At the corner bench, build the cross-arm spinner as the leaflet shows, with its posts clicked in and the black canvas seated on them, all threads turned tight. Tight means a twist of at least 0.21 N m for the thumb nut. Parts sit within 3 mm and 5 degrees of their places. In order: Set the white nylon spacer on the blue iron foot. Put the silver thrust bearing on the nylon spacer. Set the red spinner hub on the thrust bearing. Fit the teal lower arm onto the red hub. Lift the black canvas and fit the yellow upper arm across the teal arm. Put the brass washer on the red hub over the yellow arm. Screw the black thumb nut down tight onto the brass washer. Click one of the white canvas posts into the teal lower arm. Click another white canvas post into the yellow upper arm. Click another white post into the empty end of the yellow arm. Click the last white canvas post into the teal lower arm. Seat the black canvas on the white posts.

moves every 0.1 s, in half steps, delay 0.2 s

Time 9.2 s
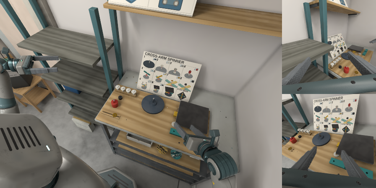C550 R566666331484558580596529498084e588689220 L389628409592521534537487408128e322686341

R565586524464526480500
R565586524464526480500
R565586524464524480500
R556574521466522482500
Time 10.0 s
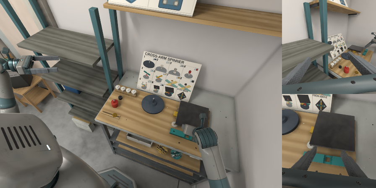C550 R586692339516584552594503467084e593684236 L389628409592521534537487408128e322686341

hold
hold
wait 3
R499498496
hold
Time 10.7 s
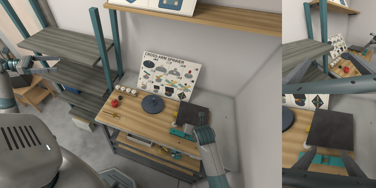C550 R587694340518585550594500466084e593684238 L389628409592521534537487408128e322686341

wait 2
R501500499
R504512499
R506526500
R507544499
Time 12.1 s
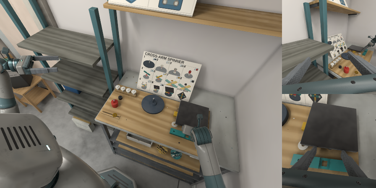C550 R589704343518585549594500465084e590688237 L389628409592521534537487408128e322686341

R510496524
R507490513
R500482500
R499466493
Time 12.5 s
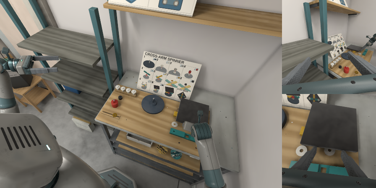C550 R591704348518585549594500465084e590688242 L389628409592521534537487408128e322686341

R499454493
R501452496
R500460497
R500474497
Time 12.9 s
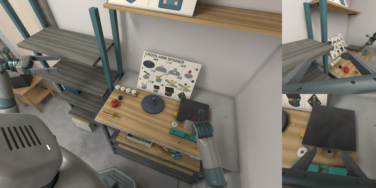C550 R591700349518585550594500465084e591686244 L389628409592521534537487408128e322686341

hold
R500494497
hold
hold
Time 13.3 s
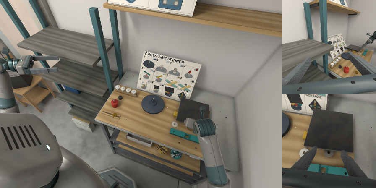C550 R591695349518585549594500465084e593684246 L389628409592521534537487408128e322686341

hold
R486500500506500497480
R467502501511500497500
R436504500520500492500e471544484
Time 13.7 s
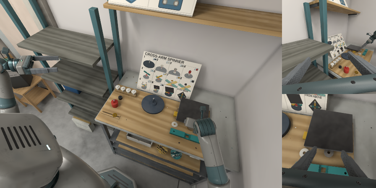C550 R591695349518585549594500465083e593684246 L389628409592521534537487408128e322686341

R409508501527500491500
R390508504533500488500
R385508502536500488500
R404506501531500489500
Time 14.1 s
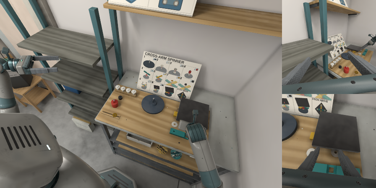C550 R581696349522578558594500465064e589689244 L389628409592521534537487408128e322686341

R429504499523498492500
R458500499
hold
R493498498503500500500
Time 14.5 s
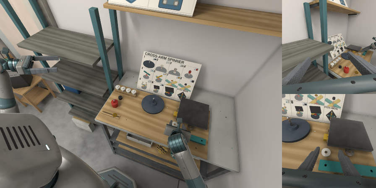C550 R566697350526567570594500465064e581700241 L389628409592521534537487408128e322686341

hold
hold
hold
R504514504
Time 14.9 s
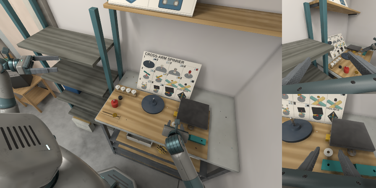C550 R565697350526565571594500465064e579701240 L389628409592521534537487408128e322686341

R507530510
R508542514
R508542514
R508532514
R507524513
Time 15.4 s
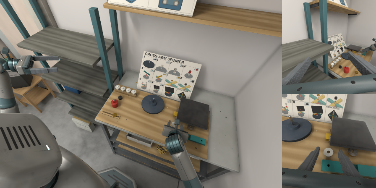C550 R565700351526566571594500465064e578702239 L389628409592521534537487408128e322686341

R507520516
R508518517
R508518517
R507514513
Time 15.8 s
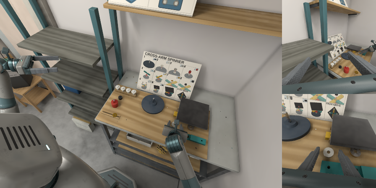C550 R567706354526565571594500465064e576704238 L389628409592521534537487408128e322686341

R506508509
hold
hold
hold
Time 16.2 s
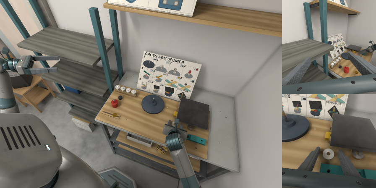C550 R568708357526565571594500465064e575705239 L389628409592521534537487408128e322686341

R500500497500500500460
R500500497500500500460
R500500497500500500460
R500500497500500500490
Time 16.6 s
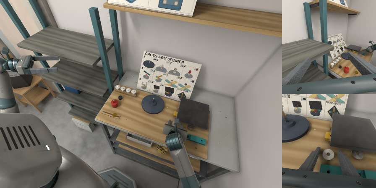C550 R568708357526565571594500465046e575705239 L389628409592521534537487408128e322686341

R500500497500500500490
R500500497500500500490
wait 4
R497498489
R493492482
R495472480
R497448486
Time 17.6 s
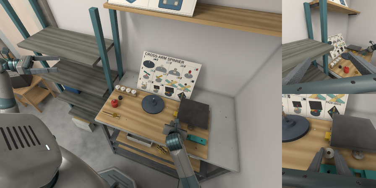C550 R568708357526565571594500465036e575705239 L389628409592521534537487408128e322686341

R499422493
R497412500500498500500
R484420518500490500500
R468438539500480500500
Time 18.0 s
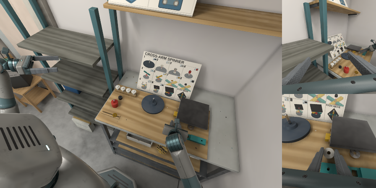C550 R567702354526565571594500465036e577703241 L389628409592521534537487408128e322686341

R449456563500468500500
R438468580500460500500
R429474588501454501500
R426476591501452501500
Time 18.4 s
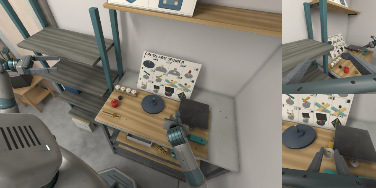C550 R563691360520565573596500473036e580699251 L389628409592521534537487408128e322686341

R425476589501450501500
R426476591503450500500
R426476588503450500500
R426476588503452500500
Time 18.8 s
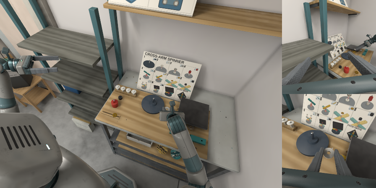C550 R551687374501566575600500498036e580695264 L389628409592521534537487408128e322686341

R428478584501454501500
R432480580501456501500
R448492561501464501500
R465504542501476501500
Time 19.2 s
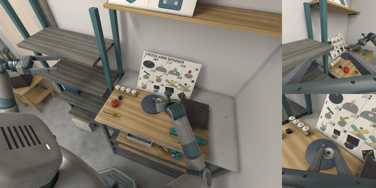C550 R539684389481565573597500525036e579690277 L389628409592521534537487408128e322686341

R481520521501486501500
R493528507
R497524500
hold
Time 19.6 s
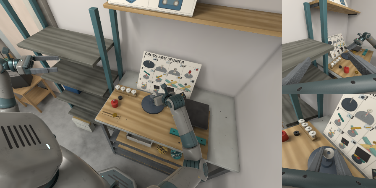C550 R532684397469565569591500541036e577688284 L389628409592521534537487408128e322686341

hold
hold
hold
R503498492
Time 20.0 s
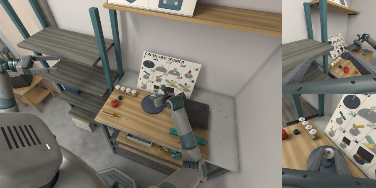C550 R532687398468565569591500542036e576689283 L389628409592521534537487408128e322686341

R506500486
R506506486
R504512490
R503522494
R503530497
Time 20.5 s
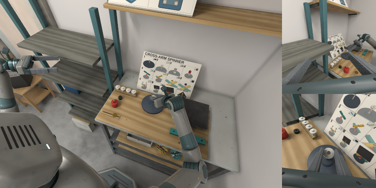C550 R532688397468565569591500542036e577689282 L389628409592521534537487408128e322686341

R501542499
R501554496
R501550496
R501542496
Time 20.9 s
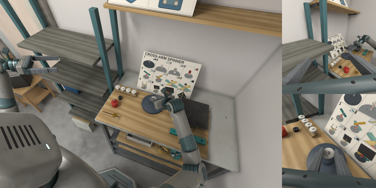C550 R532692396468565569591500542036e576692280 L389628409592521534537487408128e322686341

R501528496
hold
hold
hold
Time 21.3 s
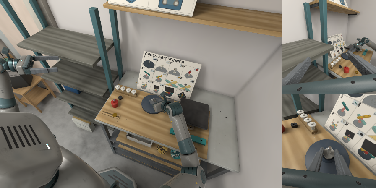C550 R532700396468565569591500542036e575695277 L389628409592521534537487408128e322686341

hold
R501498496501500499518
hold
hold
R500496497500500500500
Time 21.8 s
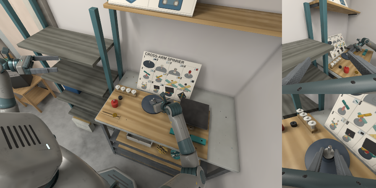C550 R532700396468565569591500542036e575695277 L389628409592521534537487408128e322686341

R500488497
R500474497
R510460490497504500512
R527458476492510500500
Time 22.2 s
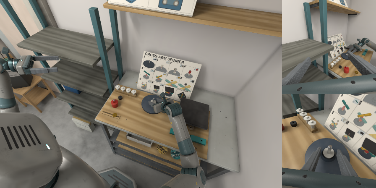C550 R533700396469565569591500542054e575695277 L389628409592521534537487408128e322686341

R552466456486520500500
R576482435480528500500
R593496418475534500500e537478464
R602504410472538500500
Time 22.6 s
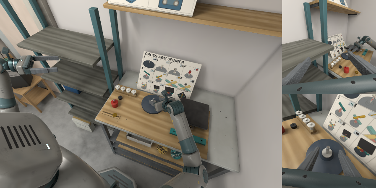C550 R536694394472567568593501537066e577692277 L389628409592521534537487408128e322686341

R606508406469540500500
R608508404469540500500
R608506404469540500500
R608506401469540500500
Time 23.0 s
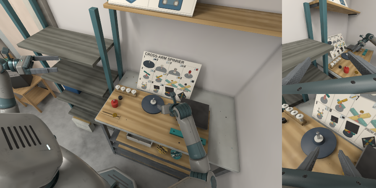C550 R551694381485577562598505518066e584688270 L389628409592521534537487408128e322686341

R608506401467540498500
R606506400467540498500e543452455
R605506401467540498500e555428447
R603506403469540500500e558418442
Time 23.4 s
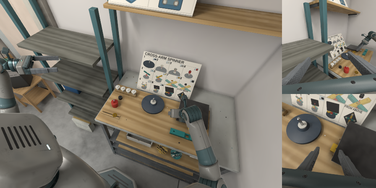C550 R568696365498586551600506495066e591683263 L389628409592521534537487408128e322686341

R593504412472536500500e549422447
R573502429477528500500e537436458
R547500451486518500500e524450474
R526500472492510500500
